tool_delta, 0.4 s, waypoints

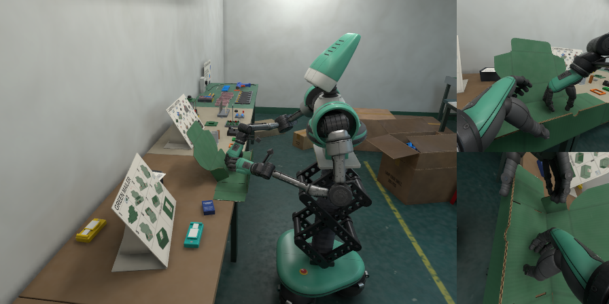R 42 802 1562, 2 98 19, -60 16 -78, 36, tips 15 21 125, 21 70 125, 4 73 125, -12 73 122, -28 75 109. L 60 738 1441, -16 61 78, 90 42 -13, 96, tips 17 12 123, 21 -104 122, 4 -100 124, -13 -96 121, -28 -93 108. Base. Camera 824, 0 41 91, 100 0 0

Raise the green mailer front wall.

R500497510503500500502t500500500i500504501m500499500r500500500l500500500 L498500502500500500500t500526483i500475485m500471486r500467484l498468476 B500500500
